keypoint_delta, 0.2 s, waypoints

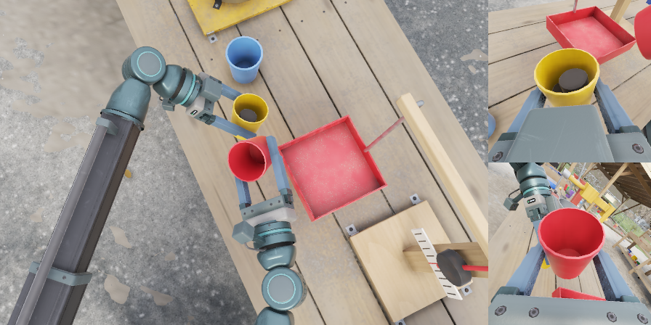R 17 693 180, -19 14 97, 82 -52 24, 61. L 13 790 270, 81 55 -22, -11 -23 -97, 61. Camera 939, 0 97 22, 100 0 0

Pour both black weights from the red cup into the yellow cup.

R487497485499463507510531496 L528489516531497562508467551
